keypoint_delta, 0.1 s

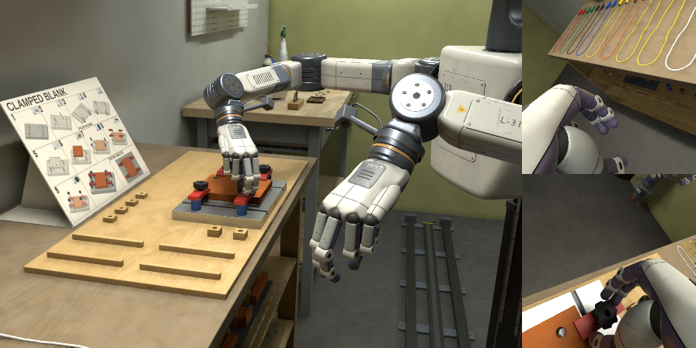R -25 409 1267, 1 100 -3, 36 -3 -93, 39, tips 15 19 125, 24 74 125, 6 74 125, -10 40 66, -22 39 59. L 111 327 704, -4 100 -1, 73 4 68, 32, tips 15 -23 124, 23 -70 126, 6 -70 125, -10 -40 66, -22 -39 59. Base. Camera 494, 1 29 96, 100 -3 0

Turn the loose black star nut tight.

R499500500496500486508500514t500509500i500492500m500491500r500500500l501499501 L500500500497500496503501502t500500500m500500500r500500500l500500499 B500500500
